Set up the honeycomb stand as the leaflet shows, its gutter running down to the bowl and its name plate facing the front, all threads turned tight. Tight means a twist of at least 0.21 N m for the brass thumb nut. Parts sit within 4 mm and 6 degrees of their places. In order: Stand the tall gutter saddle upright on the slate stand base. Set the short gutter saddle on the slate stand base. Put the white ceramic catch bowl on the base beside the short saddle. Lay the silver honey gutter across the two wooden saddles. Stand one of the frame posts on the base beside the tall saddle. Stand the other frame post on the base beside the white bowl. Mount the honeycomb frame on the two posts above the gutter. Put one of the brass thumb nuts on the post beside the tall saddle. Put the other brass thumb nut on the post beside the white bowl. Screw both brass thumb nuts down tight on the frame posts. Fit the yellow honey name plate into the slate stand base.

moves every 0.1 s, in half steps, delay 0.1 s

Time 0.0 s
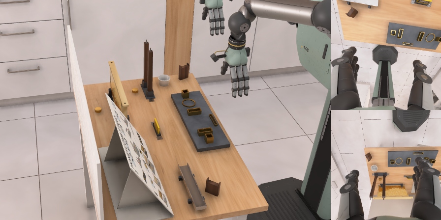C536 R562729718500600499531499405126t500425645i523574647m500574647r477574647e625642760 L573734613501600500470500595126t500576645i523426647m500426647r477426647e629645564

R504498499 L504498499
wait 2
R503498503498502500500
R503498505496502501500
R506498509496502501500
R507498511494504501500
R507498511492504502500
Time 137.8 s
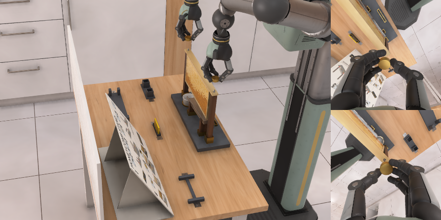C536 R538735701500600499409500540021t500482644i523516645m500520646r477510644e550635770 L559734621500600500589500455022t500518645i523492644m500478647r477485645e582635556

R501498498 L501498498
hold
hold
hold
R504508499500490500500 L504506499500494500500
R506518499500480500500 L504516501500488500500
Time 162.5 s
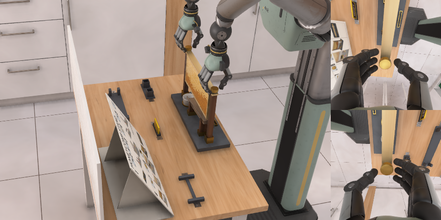C536 R538746700499600499407499464039t500472645i523526647m500528647r477524647e544650770 L558746622500600500596500527038t500528645i523475646m500473647r477474646e580623570

R497490497500396500500r500501500e499490496 L495494497500396500500
R497494495500386500500e499488494 L497496497500386500500
R497498495500386502500 L499498494500386500500
R499498494500386502500e496494493 L500498492500386500500e500516484
R500498494500386500500 L500498492500386500500e500512485
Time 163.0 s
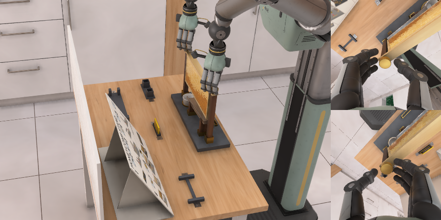C536 R537745700499600499472499404037t500472645i523526647m500526647r477525647e544648769 L557745621500600500537500593037t500528645i523475647m500473647r477474646e580626566

R502498493500384500500 L500500494500384500500e498516484
R502498493500382500500 L502500493500384500500
R504498493500384500500e495490489 L504498493500384500500e500516484
R507498494500386502500 L506500492500386500500
R507498494500384502500 L507500494500384500500e501514487
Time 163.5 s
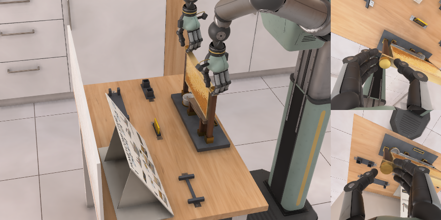C536 R537745698500600499572500431037t500472645i523526647m500526647r477525647e543646767 L556745619500600500434500575037t500528645i523475647m500473647r477474646e581630562

R507500496500384500500 L509498496500384500500e501514487
R508498498500384500500 L510498498500384500500e501514487
R508498498500384500500 L510500499500384500500e498516490
R508498500500384500500 L510500499500384500500e498514492
R508498500500386502500 L508498500502386500500e500512492
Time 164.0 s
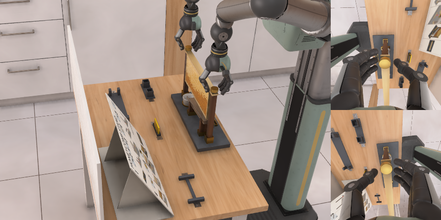C536 R539745697500600499594500534037t500472645i523526647m500526647r477525647e543644765 L558745618500600500403500475037t500528645i523475647m500473647r477474646e581634558

R509498502500386502500 L509498502501386498500e498514492
R509498504500384500500 L507498504500386498500e495512495
R505500505500386500500 L506500507500386500500
R503498505500384500500e503494505 L506500507500384500500
R503498505500386500500 L504498507500386500500
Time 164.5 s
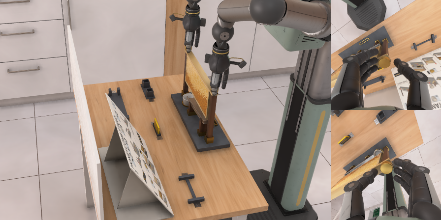C536 R540745698500600499523501597037t500472645i523526647m500526647r477525647e544643766 L560745619500600501467501405037t500528645i523475647m500473647r477474646e580638557

R503498505500386500500e505494503 L503498505500384500500e494510501
R501500506500386500500 L501500506500386500500
R499498504500384502500e502494501 L500498506500386500500e492512500
R499498504500384502500 L500498506502384500500
R499498502500410500500 L499500504502410500500e496508501
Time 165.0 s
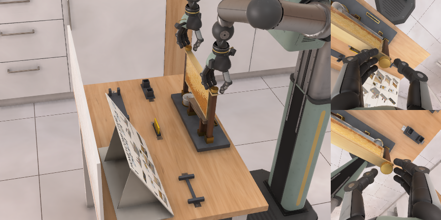C536 R540745700499600499417500556037t500472645i523526647m500526647r477525647e545641767 L560745621500600500577500436037t500528645i523475647m500473647r477474646e578641557

R500498502500456500500 L500500500500456500500
R502498500
hold
hold
R504502499t500504500i500497500m500497500r500498500 L504502499t500497500i500502500m500504500r500503501
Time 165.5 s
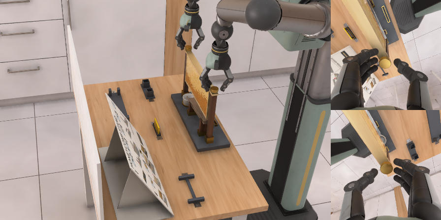C536 R539745700499600499402499519037t500472645i523526647m500526647r477525647e545641767 L559745622500600500596500472037t500528645i523475647m500473647r477474646e578642557

R504506499t500506498i500497499m500497499 L503506497t500496499m500502499r500501500
R502504501501500498500t500502500i500499500m500498500r500499500 Lt500488497i500506499m500506499r500505499
Rt500504500i500497500m500496500r500496500 Lt500497500i500503500m500503500r500502500
R502498500500500500500t500506500i500494500m500493500r500493500 Lt500496500i500505500m500505500r500505500
Rt500509500i500490500m500490500r500490500 Lt500502501i500504500m500499500r500507500
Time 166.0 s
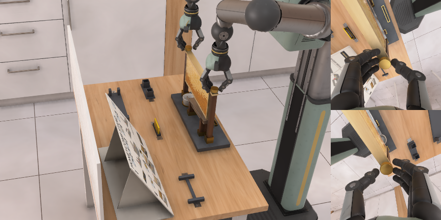C536 R539746700500600500402500519029t500476645i523523646m500523647r477522647e545641767 L559746621500600500596500471027t500521644i523479646m500477647r477477646e578642557

Rt500505500i500494500m500499500r500495500 Li500505500r500510500
Rt500499500i500495500m500501499r500495500 Li500505500r500504500
Rt500504499i500499500m500495499r500499500 Li500505500r500504500
Rt500514495i500494498m500488497r500494498 Lt500496499i500502500m500502500
Rt500522490i500490496m500484495r500491496 Lt500487496i500504498m500507499r500506498
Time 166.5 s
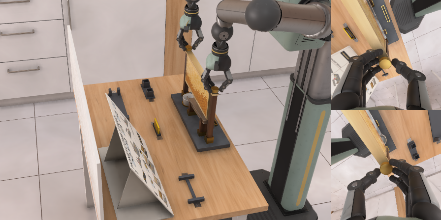C536 R539746700500600500402500519024t500479645i523516647m500521647r477515647e545641767 L559746621500600500596500471029t500523645i523486647m500476646r477485647e578642557

R504498499500508500500t500523490i500489496m500484495r500491496 L504498499500508500500t500488496
R505498497500548500500i500489496m500483494r500493497e499498494 L506498499500548500500t500489496i500503498m500506498r500506497
R507498494500592500500m500482494r500497499 L507498496500592500500t500488496i500503499m500508498r500508497
R507498494500612500500t500521490i500488495m500481493 L507498494500612500500t500486495i500504499m500510497r500509497e504490501
R504498493500616500500t500523489i500487495m500480493r500498500 L504498493500616500500t500484493i500504498m500511496r500510496e504486501
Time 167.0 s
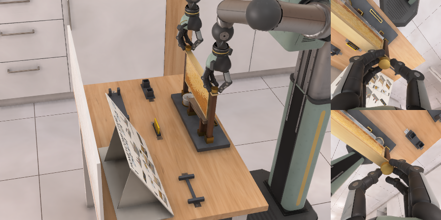C536 R540746700500600500415500552021t500483644i523516646m500522648r477505642e545641766 L560746621500600500580500439023t500518644i523489644m500477646r477486646e578642557

R504498493500618500500 L504498493500616500500t500483492i500504498m500513496r500512495
R502498493500618500500e494502491 L504498493500616500500t500481491i500504498m500515495r500513495e504488501
R500498494500616500500 L500498494500616500500
R501498496500614500500 L500498492500616502500t500480491i500503499m500516495r500515494e505488503
R499498496500616500500 L499498494500616502500e505486503
